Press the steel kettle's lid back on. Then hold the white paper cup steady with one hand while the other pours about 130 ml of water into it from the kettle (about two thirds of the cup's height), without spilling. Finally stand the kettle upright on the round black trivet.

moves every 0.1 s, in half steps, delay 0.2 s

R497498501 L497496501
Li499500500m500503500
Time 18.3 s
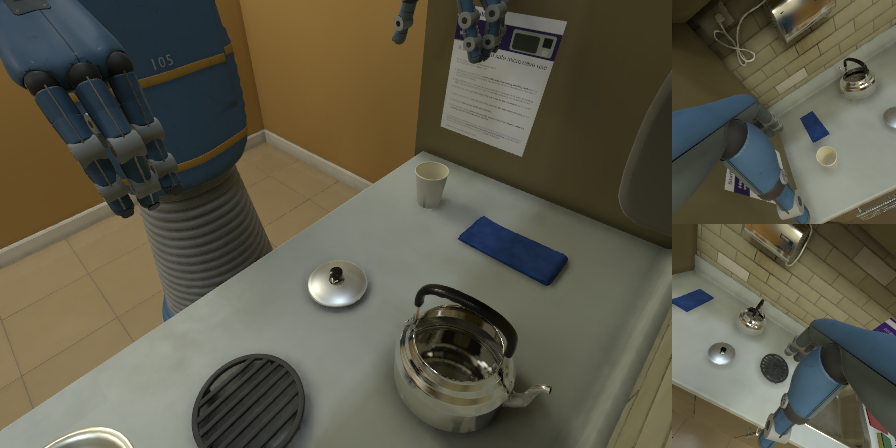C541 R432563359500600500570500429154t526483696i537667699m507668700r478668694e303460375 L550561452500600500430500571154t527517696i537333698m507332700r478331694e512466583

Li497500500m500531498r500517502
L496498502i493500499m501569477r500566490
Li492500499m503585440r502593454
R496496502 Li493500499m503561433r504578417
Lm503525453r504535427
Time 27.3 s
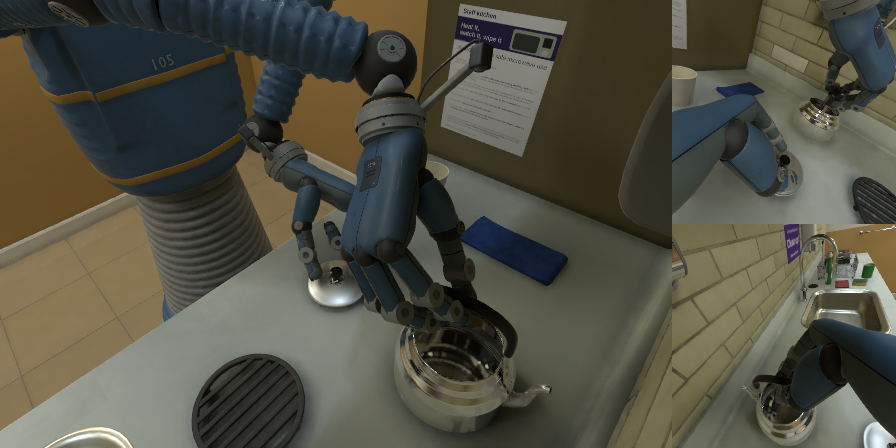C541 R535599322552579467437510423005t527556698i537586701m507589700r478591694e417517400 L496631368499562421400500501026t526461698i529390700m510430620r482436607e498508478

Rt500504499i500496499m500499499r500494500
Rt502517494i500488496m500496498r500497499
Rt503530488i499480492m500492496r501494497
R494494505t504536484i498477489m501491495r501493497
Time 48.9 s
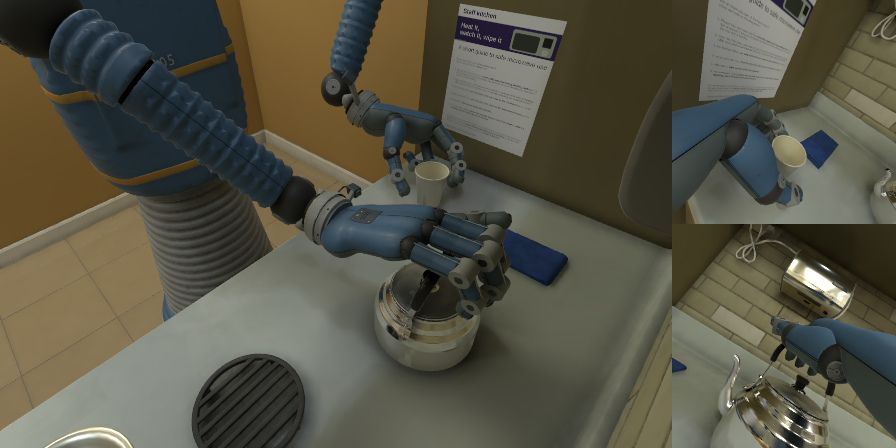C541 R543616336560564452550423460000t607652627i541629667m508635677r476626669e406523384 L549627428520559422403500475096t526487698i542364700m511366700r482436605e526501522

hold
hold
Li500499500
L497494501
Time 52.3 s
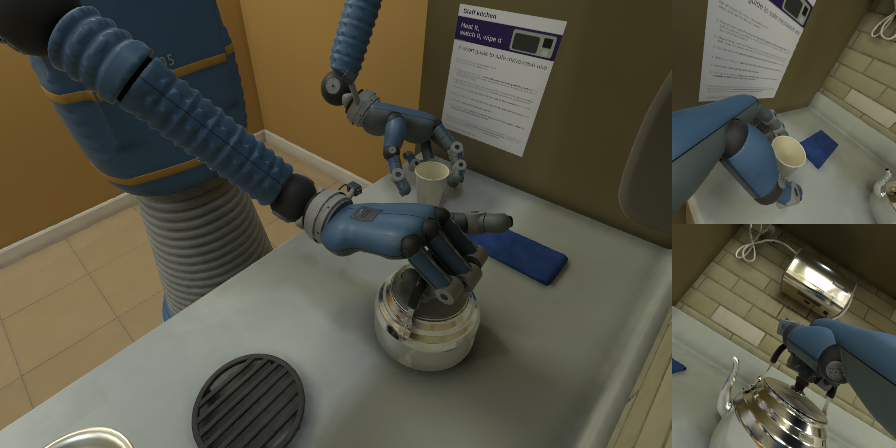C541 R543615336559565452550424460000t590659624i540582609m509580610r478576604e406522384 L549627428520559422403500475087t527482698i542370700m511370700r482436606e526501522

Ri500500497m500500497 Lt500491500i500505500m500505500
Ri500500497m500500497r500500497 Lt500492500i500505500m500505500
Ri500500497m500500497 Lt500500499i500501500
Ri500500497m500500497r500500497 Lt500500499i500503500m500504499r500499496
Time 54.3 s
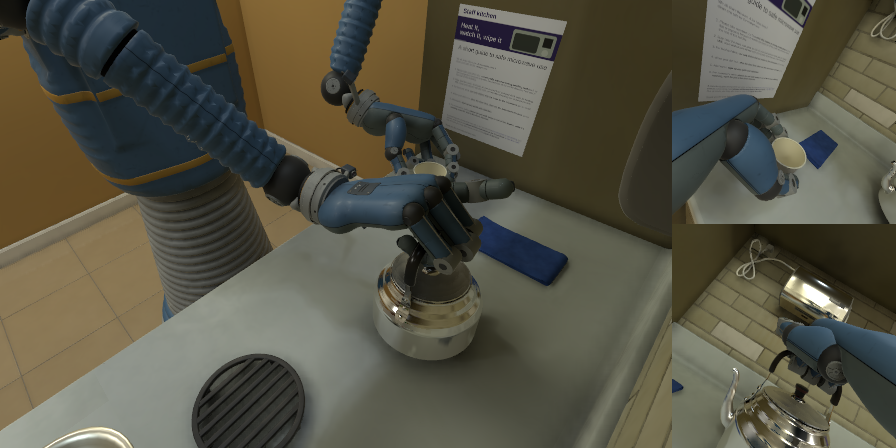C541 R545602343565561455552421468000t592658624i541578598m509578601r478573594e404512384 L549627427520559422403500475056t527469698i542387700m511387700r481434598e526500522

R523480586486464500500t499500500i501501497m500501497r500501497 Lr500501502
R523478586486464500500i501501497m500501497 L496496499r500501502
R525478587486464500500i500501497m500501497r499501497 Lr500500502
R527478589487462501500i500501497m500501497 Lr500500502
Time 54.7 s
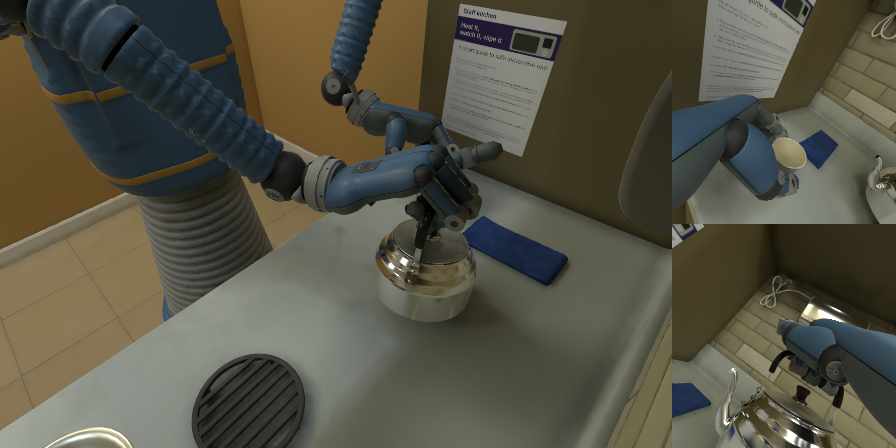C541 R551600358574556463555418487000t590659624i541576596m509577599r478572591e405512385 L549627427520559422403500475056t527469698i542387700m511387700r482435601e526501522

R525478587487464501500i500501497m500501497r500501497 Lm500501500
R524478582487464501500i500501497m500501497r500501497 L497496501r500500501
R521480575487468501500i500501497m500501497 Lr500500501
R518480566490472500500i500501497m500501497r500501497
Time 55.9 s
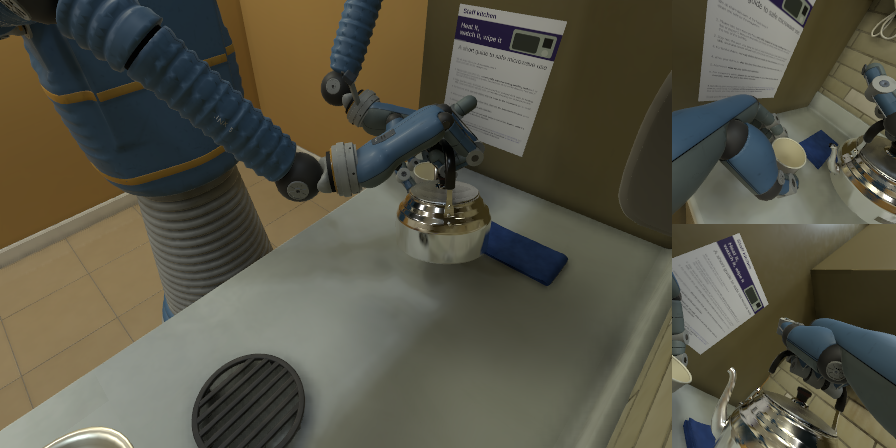C541 R561596388587548488550416522000t590659624i540574591m509573592r478569585e409514390 L549627427520559422403500475056t527469698i542387700m511387700r482435604e526501522

Rm500501497r500501497
Rm500501497
R495492504497498508500m500501497
Rm500501497r500501497
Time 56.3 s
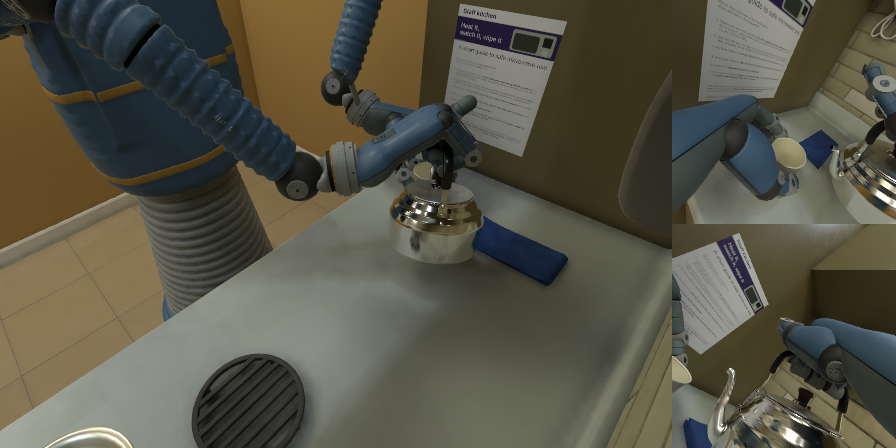C541 R561595388586549487551417522000t590659624i540574591m509572590r478568583e409513390 L549627427520559422403500475056t527469698i542387700m511387700r482435604e526501522

Rm500501497
Rm500501497
Rr499501497
Rm500502498
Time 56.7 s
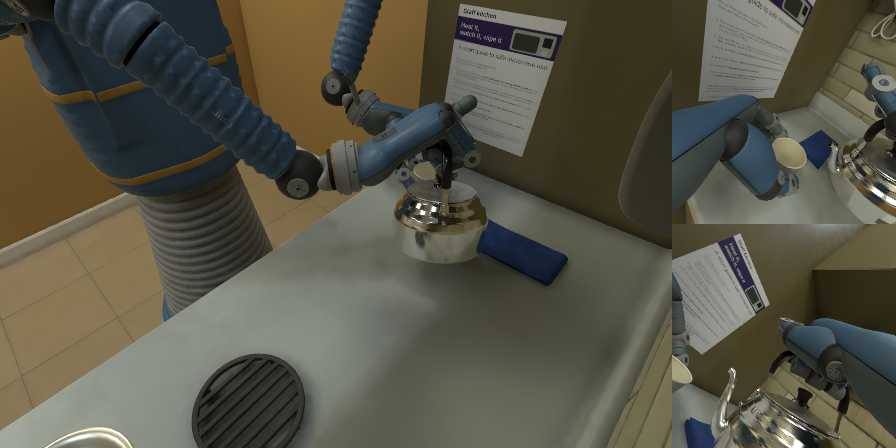C541 R561596388586550488551417523000t590659624i540574591m509571587r478567580e409513390 L549627427520559422403500475056t527469698i542387700m511387700r482435604e526501522

hold
Rr500501497
hold
hold
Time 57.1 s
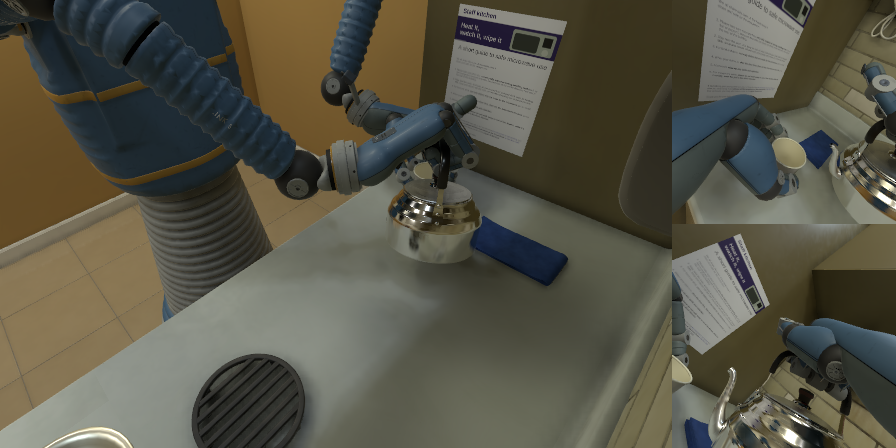C541 R561596388586550488551417523000t590659624i540574591m509571586r478567578e409513390 L549627427520559422403500475056t527469698i542387700m511387700r482435604e526501522

Rr499502498
Rr499502498
Rr499502498
hold
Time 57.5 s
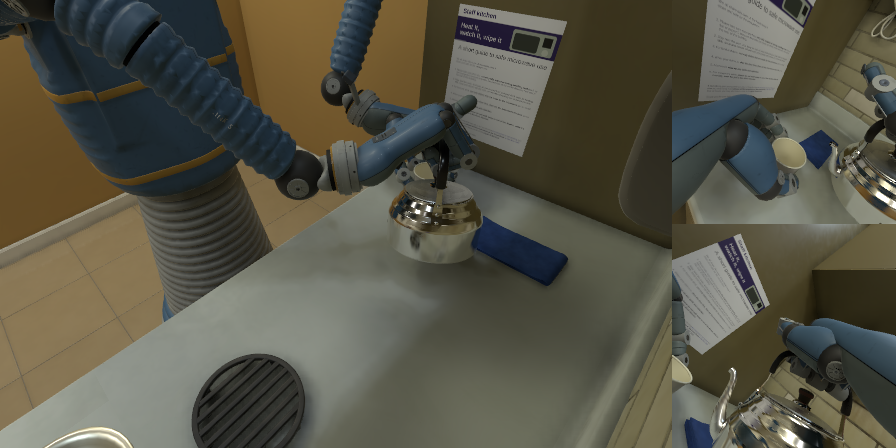C541 R561596388586549488551417523000t590659624i540574591m509571586r478566576e409513390 L549627427520559422403500475056t527469698i542387700m511387700r482435604e526501522

R494492501497500508500r500502498
hold
R494490501
hold
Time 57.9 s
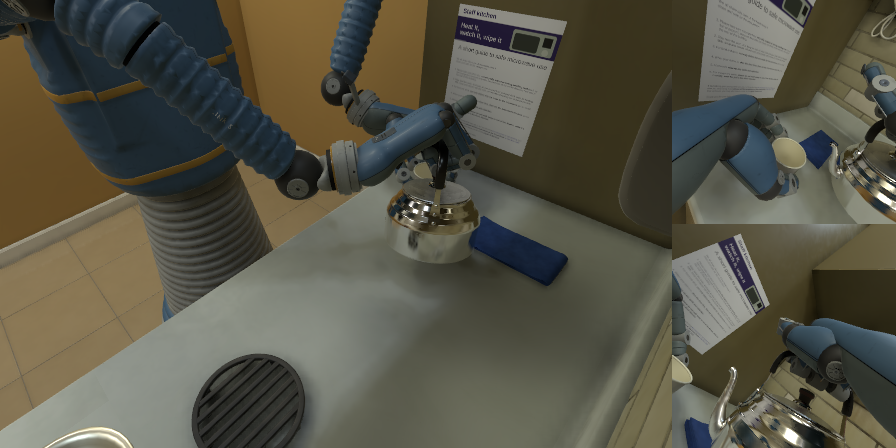C541 R561596388586550488551417523000t590659624i540574591m509570586r478566575e409513390 L549627427520559422403500475056t527469698i542387700m511387700r482435604e526501522

hold
hold
hold
hold
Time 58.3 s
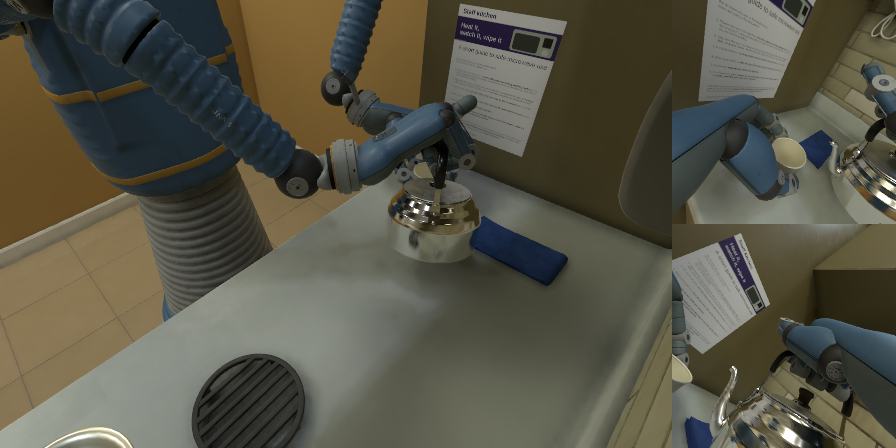C541 R561596388586550488552417523000t590659624i540574591m509570586r478566575e409513390 L549627427520559422403500475056t527469698i542387700m511387700r482435604e526501522

hold
hold
hold
hold
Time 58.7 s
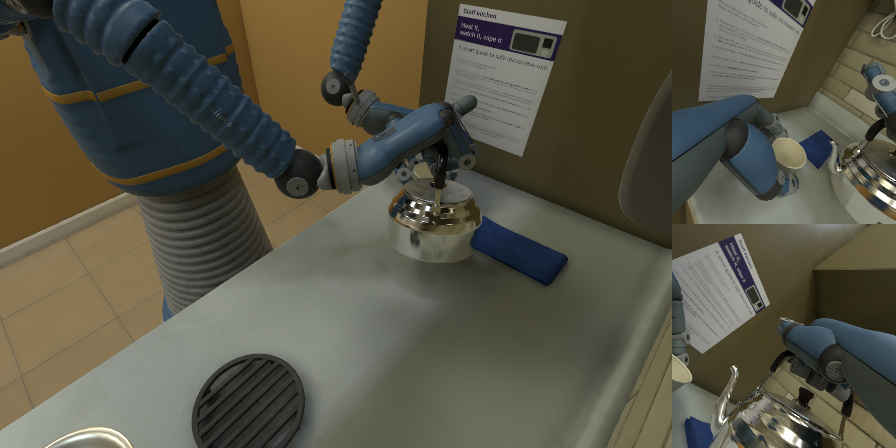C541 R561596388586550488552417523000t590659624i540574591m509570586r478566575e409513390 L549627427520559422403500475056t527469698i542387700m511387700r482435604e526501522

R494490508495500507500 Lt499497500r500500499
R495486514490498508500 Lr500500498
R497484522487498508500 Lt499496500i500502500m500502500r500499496
R496482524486498510500 Lm500503500r500499496
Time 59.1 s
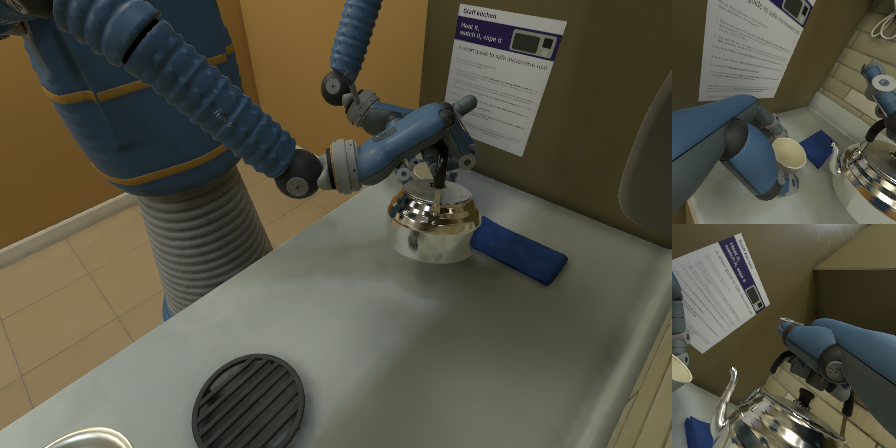C541 R561596389586550487552418524000t590659624i540574591m509570586r478566575e409512391 L549627427520559422403500475056t527468698i542387700m511387700r481435603e526501522

R496482524486498510500 Lt500496499m500503499
R496482524483498510500e509496511 Lr500500498
R496484524483496510500e511498512 Lt500497499
R495484525483496510500e513496513 Lr500500501
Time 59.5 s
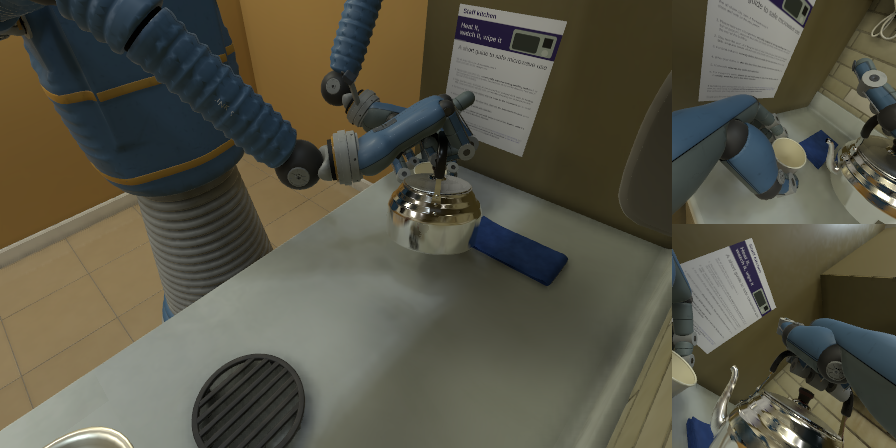C541 R561594392585550484553421530000t590659624i540574591m509570586r478566575e410508393 L549627427520559422403500475054t526468698i542388700m511388700r481434599e526501522

R495480525486496510500e518488520 Lt500496500r500500501
R495480525486496510500e519486522
R497484522486496510500e520492521 Lr500500499
R496486517489498509500e516496519 Lt500497500
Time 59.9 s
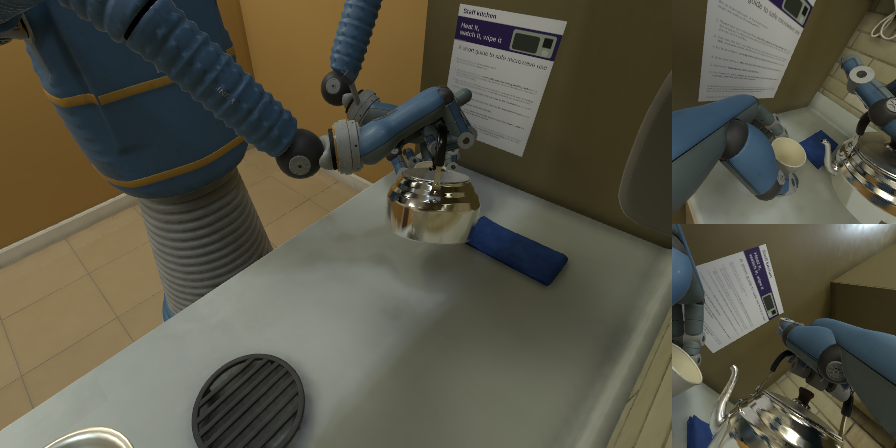C541 R561593396584551482554424538000t590659624i540574591m509570586r478566575e410505395 L549627427520559422403500475053t527467698i542388700m511388700r481434599e526501523

R495488511e515502513
Re512508511 Lt500498500r500500501
Re513508506
Re513512506 Lt500499500m500501500r500500502
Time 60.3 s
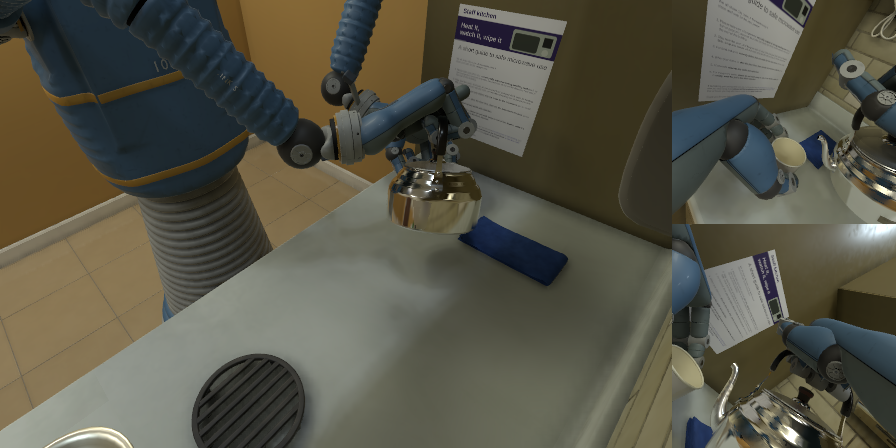C541 R562592399584551480554427542000t590659624i540574591m509570586r478566575e411503397 L549627427520559422403500475053t527467698i542388700m511388700r481434598e526501522

Re513512506 Lr500501503
hold
hold
Lr500500501
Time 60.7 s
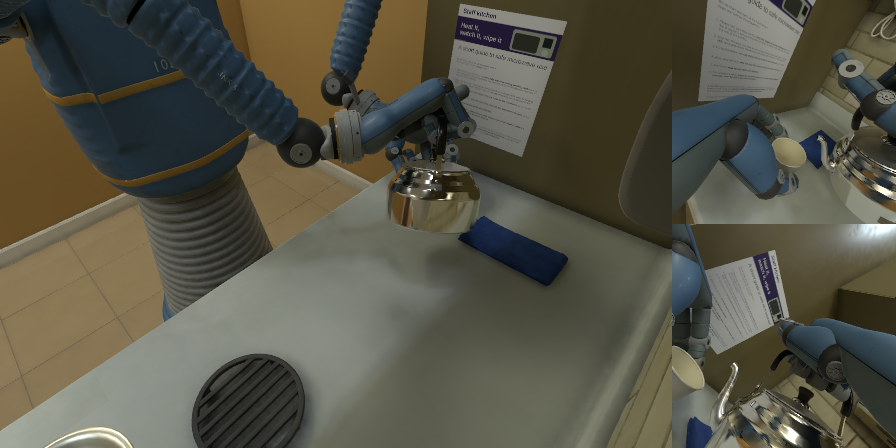C541 R562592399584551480554427542000t590659624i540574591m509570586r478566575e411503397 L549627427520559422403500475054t527467698i542388700m511388700r482435601e526501522

Lr500500501
hold
Lr500500501
hold
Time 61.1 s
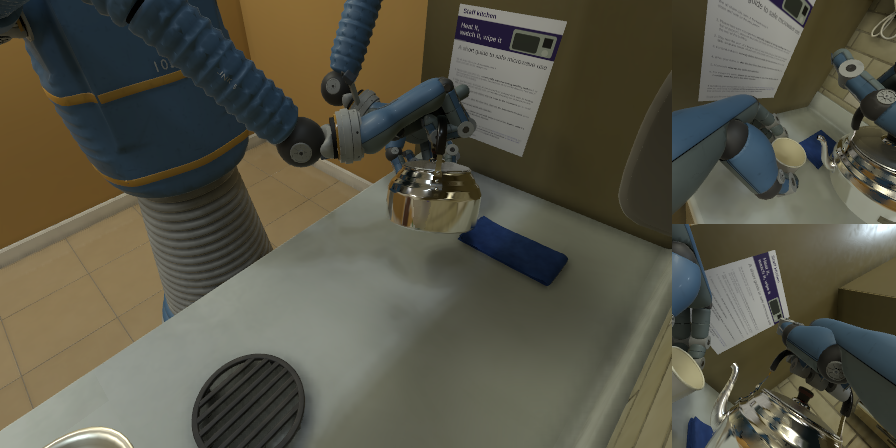C541 R561592399584551480554427542000t590659624i540574591m509570586r478566575e411503397 L549627427520559422403500475054t526467698i542388700m511388700r482435603e526501522

Lr500500501
hold
hold
hold
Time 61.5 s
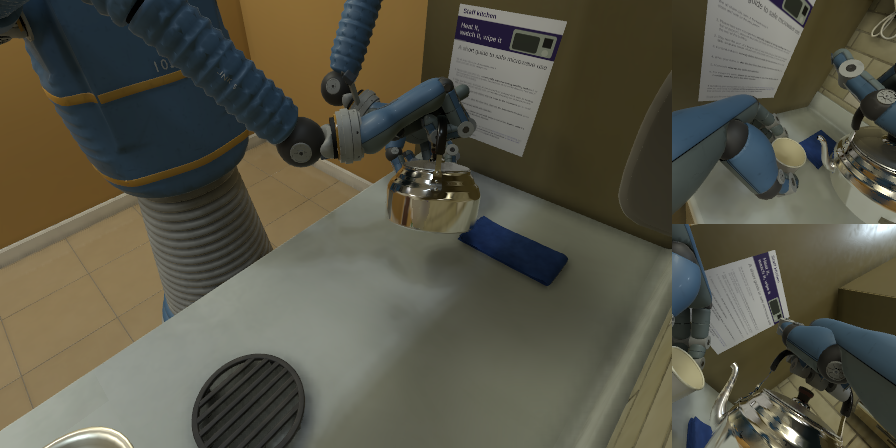C541 R562592399584551480554427542000t590659624i540574591m509570586r478566575e411503397 L549627427520559422403500475054t526468698i542388700m511388700r481435603e526501522

hold
hold
hold
hold
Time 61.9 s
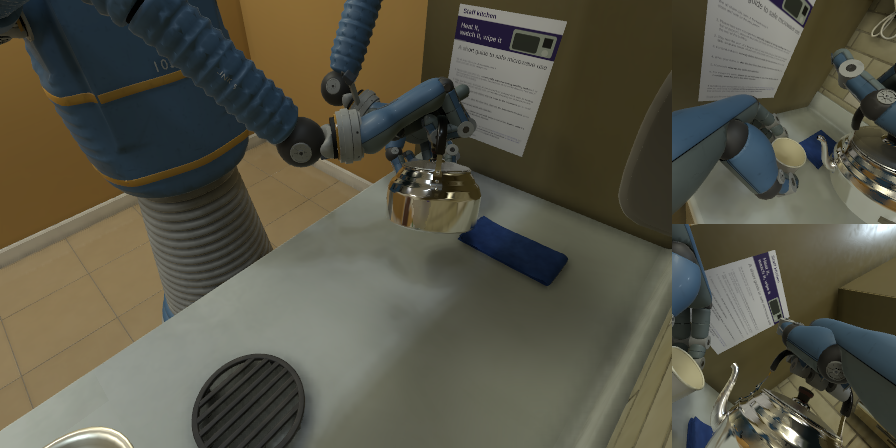C541 R562592399584551480554427542000t590659624i540574591m509570586r478566575e411503397 L549627427520559422403500475054t526468698i542388700m511388700r481435604e526501522

hold
hold
hold
hold
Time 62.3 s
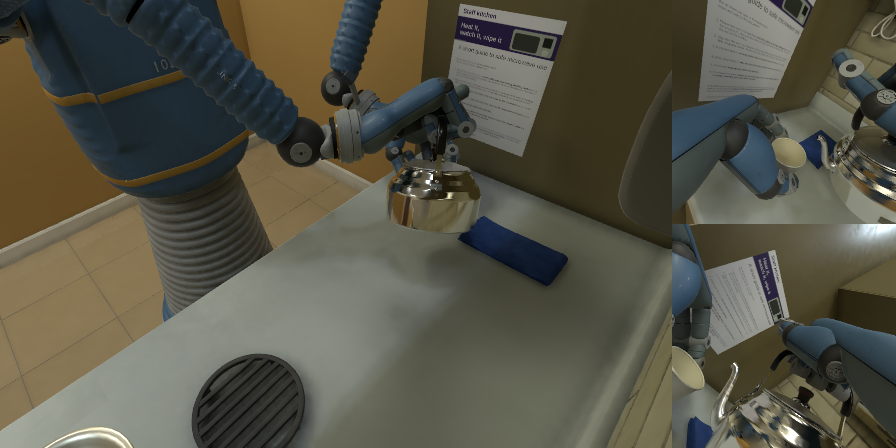C541 R562592399584551480554427542000t590659624i540574591m509570586r478566575e411503397 L549627427520559422403500475054t526468698i542388700m511388700r481435604e526501522

hold
hold
hold
hold
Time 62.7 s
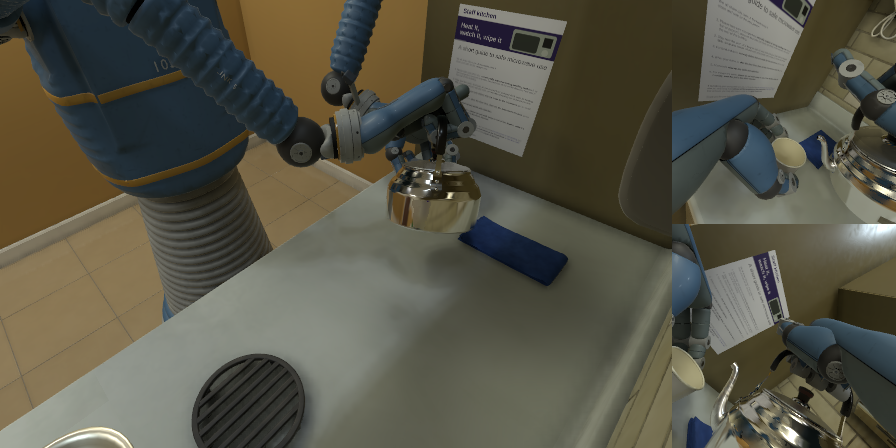C541 R562592399584551480554427542000t590659624i540574591m509570586r478566575e411503397 L549627427520559422403500475054t526468698i542388700m511388700r481435604e526501522

hold
hold
hold
hold
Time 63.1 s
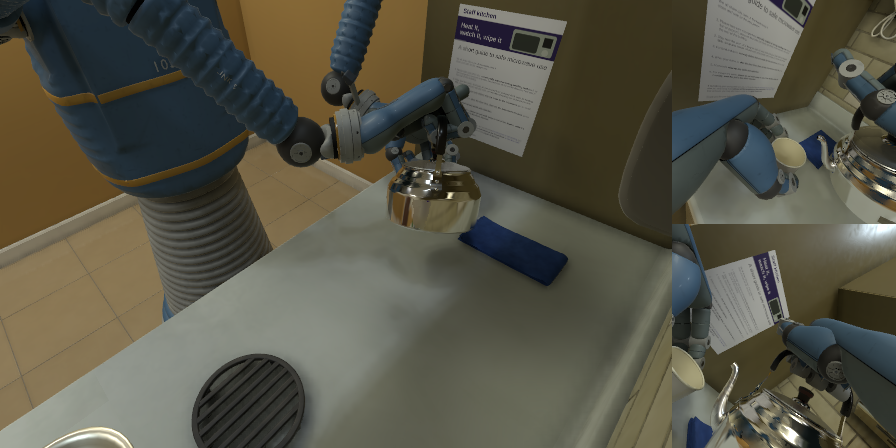C541 R562592399584551480554427542000t590659624i540574591m509570586r478566575e411503397 L549627427520559422403500475054t526468698i542388700m511388700r481435604e526501522

hold
hold
hold
hold
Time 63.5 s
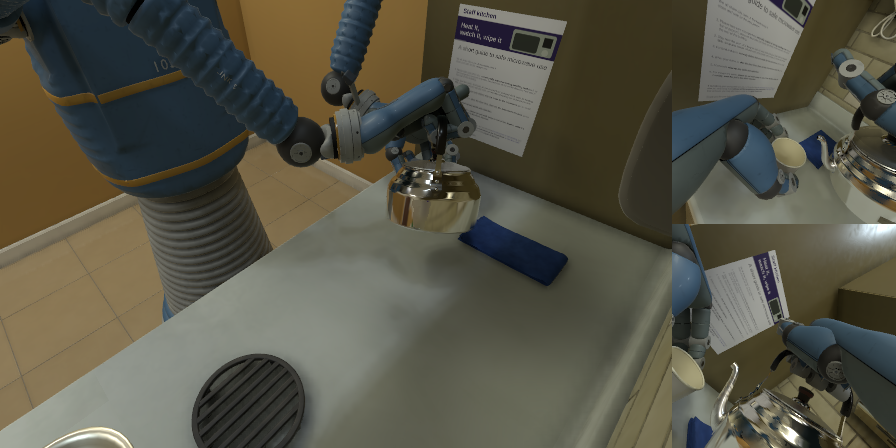C541 R562592399584551480554427542000t590659624i540574591m509570586r478566575e411503397 L549627427520559422403500475054t526468698i542388700m511388700r481435604e526501522

hold
hold
hold
R495496507493500507500
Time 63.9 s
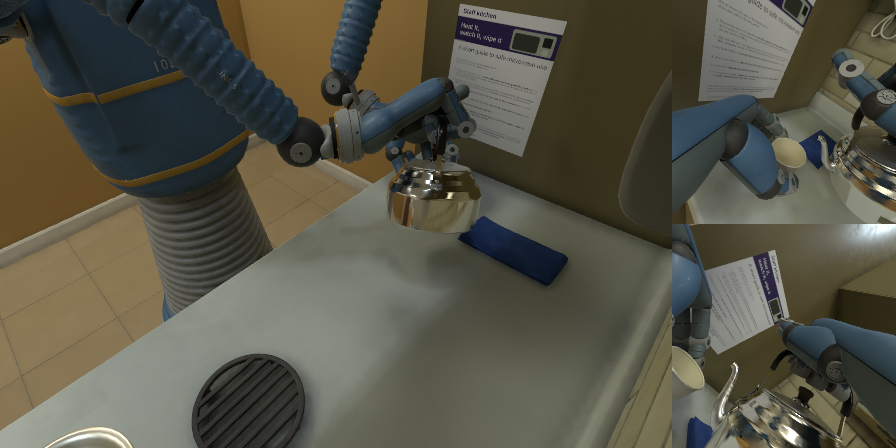C541 R562592399584551480554427542000t590659624i540574591m509570586r478566575e411503397 L549627427520559422403500475054t526468698i542388700m511388700r481435604e526501522

R497502512490498508500
R498506518487498508500
R498508518487500508500
R498506518487500508500
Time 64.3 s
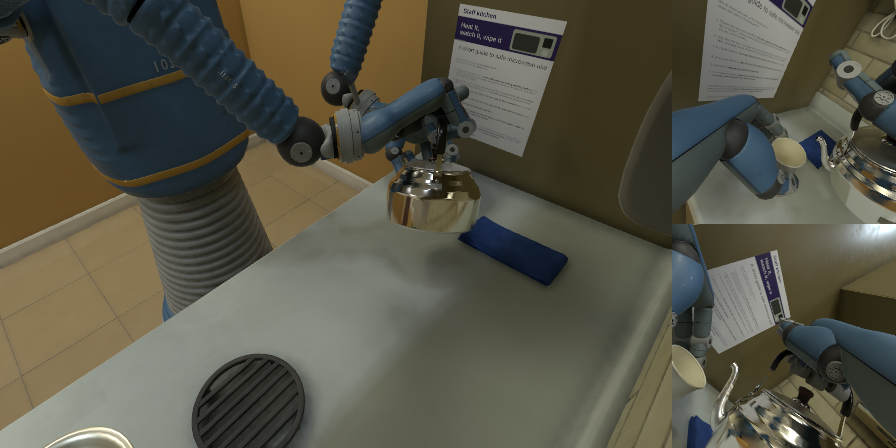C541 R562593399583551479555429544000t590659624i540574591m509570586r478566575e412503398 L549627427520559422403500475054t526468698i542388700m511388700r481435604e526501522

R496504517487500508500
hold
R494496505
hold
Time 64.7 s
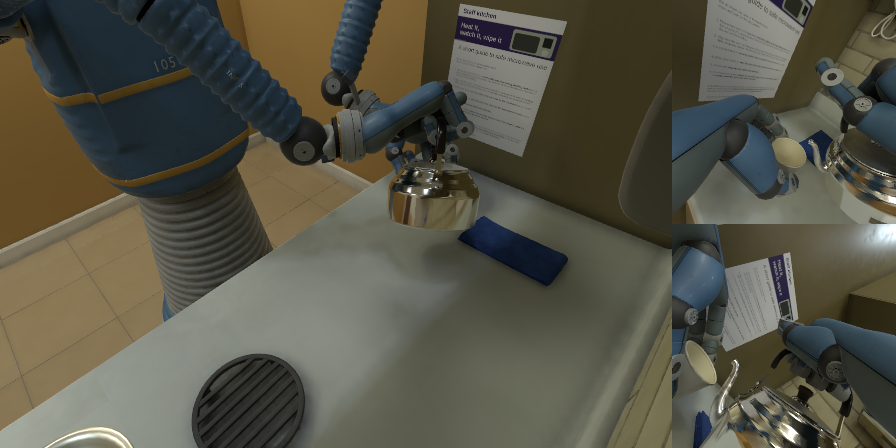C541 R562595402583551476555432548000t590659624i540574591m509570586r479566575e413503401 L549627427520559422403500475054t526468698i542388700m511388700r481435604e526501522

hold
hold
hold
R495490504
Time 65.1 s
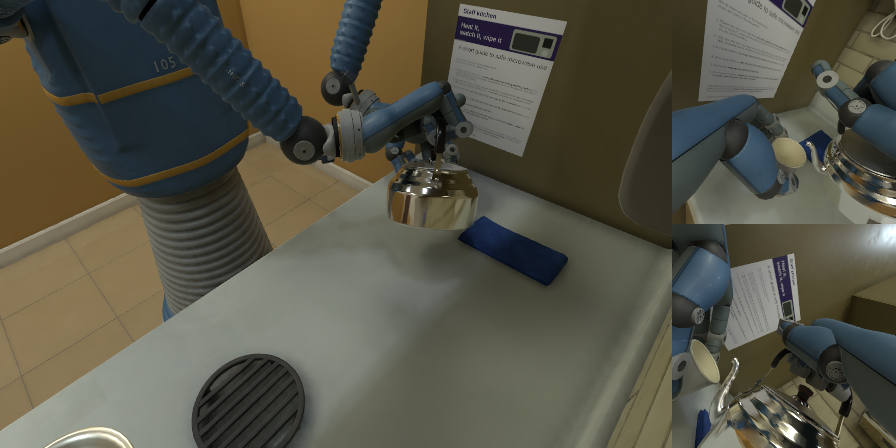C541 R562596402583551476556432548000t590659624i540574591m509570586r479566575e414503401 L549627427520559422403500475054t526468698i542388700m511388700r481435604e526501522

hold
hold
R496492502
hold
